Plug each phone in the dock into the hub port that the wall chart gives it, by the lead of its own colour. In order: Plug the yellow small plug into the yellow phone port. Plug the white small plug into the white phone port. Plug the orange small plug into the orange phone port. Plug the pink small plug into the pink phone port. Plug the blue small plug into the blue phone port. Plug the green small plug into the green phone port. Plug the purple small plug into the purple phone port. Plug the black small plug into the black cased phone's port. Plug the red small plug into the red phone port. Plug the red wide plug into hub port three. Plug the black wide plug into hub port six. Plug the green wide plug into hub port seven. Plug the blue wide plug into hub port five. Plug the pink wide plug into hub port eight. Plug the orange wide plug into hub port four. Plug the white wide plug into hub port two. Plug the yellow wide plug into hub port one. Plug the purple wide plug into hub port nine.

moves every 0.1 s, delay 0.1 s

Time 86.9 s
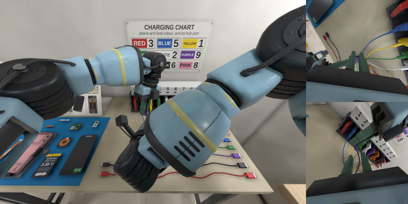C537 R496579324505537593551419530024e552510290 L490579335480595476560531574012e444527295 E500537

R497499500507491485500
R497500503507491485500
R497501506506491487500e494501499
R498502511504494491500e504508505
R499504515502497495500e506509506
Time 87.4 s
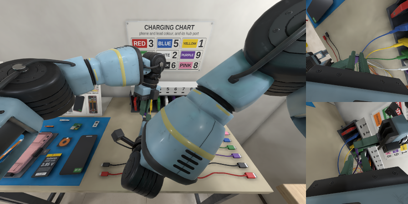C537 R495579326497524597522406524024e546508288 L490579335480595476560531574012e444527296 E500537

R499505517e504506504
R499503515501499499500e503503503
R500502508
R500501502500500500500 L500500500
R500500500
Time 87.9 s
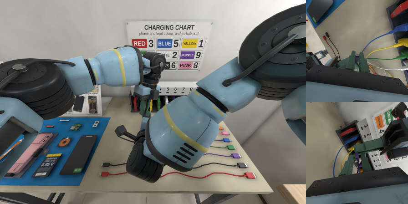C537 R494581332496523597519405524024e547511289 L490579335480595476560531574012e444527296 E500537

hold
hold
R500500500500500500476
hold
hold
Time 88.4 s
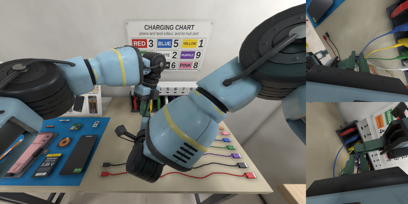C537 R494580332496523597519405524008e547511289 L490579335480595476560531574012e444527296 E500537

hold
L500499500499500500510
L500499500499500500509
hold
hold
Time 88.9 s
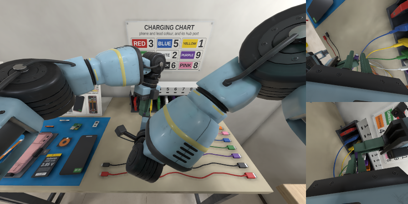C537 R494581332496523597519405524007e547511289 L490579335480595476560531574021e444527296 E500537

L499500501
L494498506
L489496511
L489496511
L492497508
L495499504
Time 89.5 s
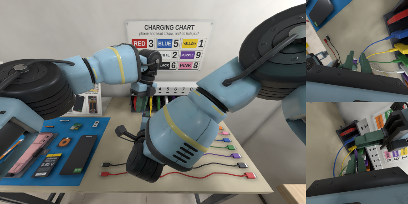C537 R494581332496523597519405524007e547511289 L486577339481595476560531574021e444527296 E500537

L498500502
hold
hold
hold
R504500503498503504500 L492503496502496499500
R509501505496505508500 L482507491504492499500e464492498
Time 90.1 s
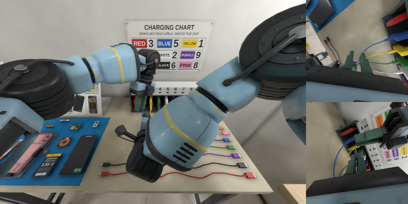C537 R494581332496523597519405524007e547511289 L485577340480595476560531574021e444527296 E500537

R512501507495507511500 L473511488506488498500
R515501509494508513500 L470513485506485498500
R515501510493509514500 L468513484507484497500
R516502510493509514500 L468515483507483497500
R515501509494509514500 L468515480506483497500
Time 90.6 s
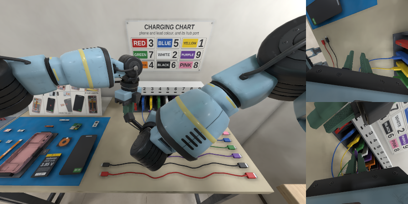C537 R502581337504535594545416530007e560513292 L469584332490598484539519590021e413524290 E500537

R515501509494509514500 L470515476506484498500
R515501509493509514500 L475516468506485498500e457498478
R515501509493509514500 L480516461506486498500
R515501509494509514500 L486515456505488498500
R515502509494509514500 L492515453504490498500
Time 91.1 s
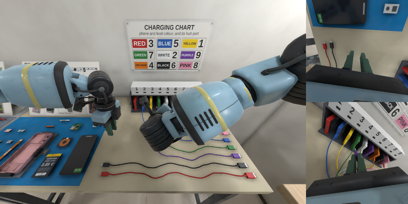C537 R510582342509548587570435529007e572516293 L455593315497600494512506599021e390525278 E500537

R514501509493509514500 L495513455503492499500
R514501509493509514500 L496512459502493499500e484501486
R514501509494509514500 L497509469501494499500
R514501509494509514500 L498505480501496500500
R514501509493509514500 L499503491
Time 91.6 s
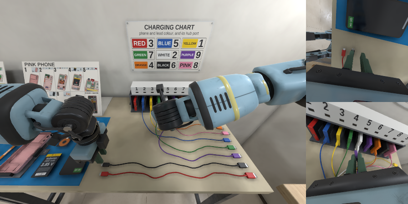C537 R517582346509560580588457523007e582519293 L453599295500600499499501600021e382526272 E500537

R514502509493509514500
R513501508494509514500
R513501508494509514500
R513501508494508513500
R511500507494507512500
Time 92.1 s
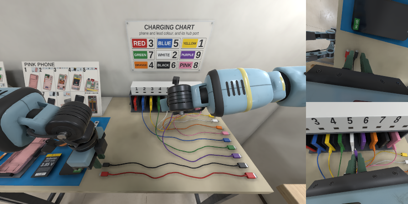C537 R524582351504571570598485510007e593523291 L453600293499600500497500600021e382526272 E500537

R508501505496506509500
R504501503498503505500
R502500502499501503500
R501499501499501501500
hold
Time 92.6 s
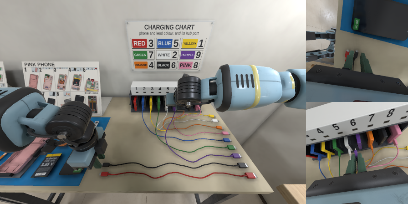C537 R528583354499576565600500502007e598526289 L453600293499600500497500600021e382526272 E500537

hold
hold
hold
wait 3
R503511502 L500508500500501499500
R506522504 L500515499500502499500
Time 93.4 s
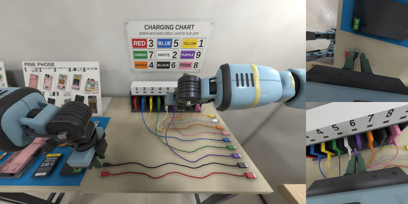C537 R528584354499577564600500501007e598526290 L453601293500600500498500600021e381527272 E500537

R507528506 L500515500
R507526507 L500512500
R505520507
R503514508 L500502500
R501508508 L500501500
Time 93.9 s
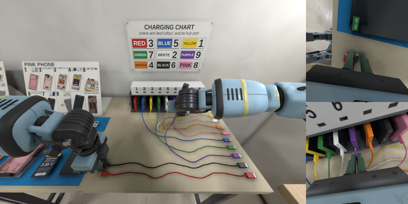C537 R531595357499577564600500501007e599533291 L453606293500600500499500600021e381530273 E500537

R500503509e496499501
R500501509
R500501509
R500502510
R501502512
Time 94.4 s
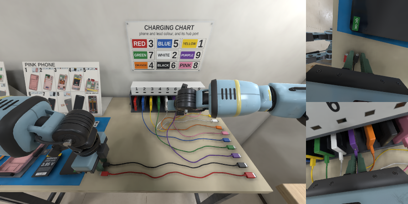C537 R531597361499577564600500502007e597534292 L453606293500600500499500600021e382530273 E500537

R501502511
hold
R501501506
R501501502
R501500501
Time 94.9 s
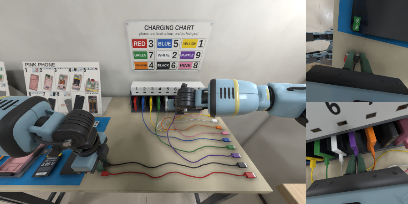C537 R531597362499577564600500501007e596534292 L453606293500600500499500600020e382530273 E500537

hold
hold
R501500502501500500513 L500501501500500500480
hold
hold
hold
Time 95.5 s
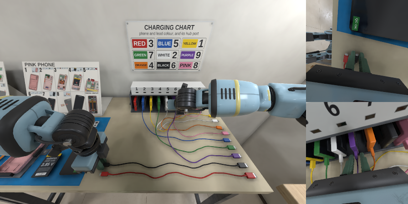C537 R531597362499576564600500502020e597534292 L453606293500600500499500600012e382530273 E500537

R500499497 L500499500
R499491489 L500487502
R497482480500500499504 L501475508499502501500
R489478471502497496500 L504475525498506502500e511485506
R479480466504494491500 L507482542496509502500e522490516
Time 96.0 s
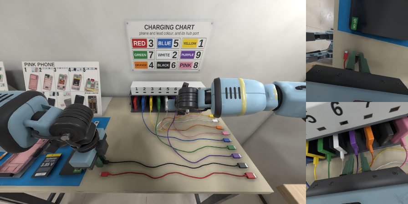C537 R531593358500576565600499501024e599532291 L453601294500600499500501600012e382528272 E500537

R472485466506492488500 L508487550495511502500e526495520
R468488468506491486500 L509490551495512501500
R467489468506491486500 L513489550495513502500
R467489468507491486500 L518486547495513502500
R470490471507491486500 L527483540495514502500
